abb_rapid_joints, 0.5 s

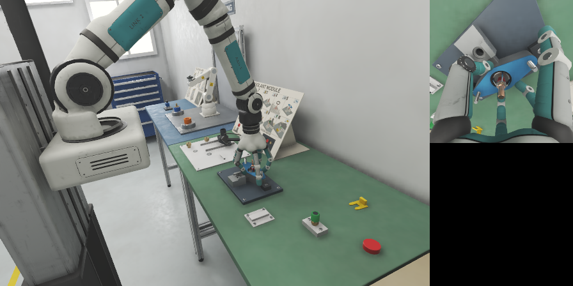R joints -13 46 112 0 22 11, 521 108 45, 0 0 -100, 100 3 0, 57, tips 0 -36 146, 94 -30 143, 22 29 146, -22 30 146, -93 -31 143. Torso joints 831. Base. Camera 161 -628 515, 27 88 -40, 94 -33 -11
MoveAbsJ [-13.0,46.3,111.6,0.4,21.7,11.1], vmax, fine, tool0;
g_MoveTo 57.0;
Set_thumb [0.0,-36.4,146.5];
Set_index [93.5,-30.4,143.2];
Set_middle [21.9,29.2,146.5];
Set_ring [-21.7,29.6,146.5];
Set_little [-93.3,-30.7,142.9];
Set_torso [830.6];
Set_base [0.0,0.0,0.0];

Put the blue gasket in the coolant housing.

MoveAbsJ [-13.0,46.4,111.6,0.2,21.8,11.1], vmax, fine, tool0;
g_MoveTo 65.2;
Set_thumb [0.0,-39.9,146.6];
Set_index [93.4,-30.5,143.3];
Set_middle [24.5,32.7,146.7];
Set_ring [-24.7,32.9,146.7];
Set_little [-93.3,-30.8,142.9];
Set_base [-0.1,0.1,0.0];
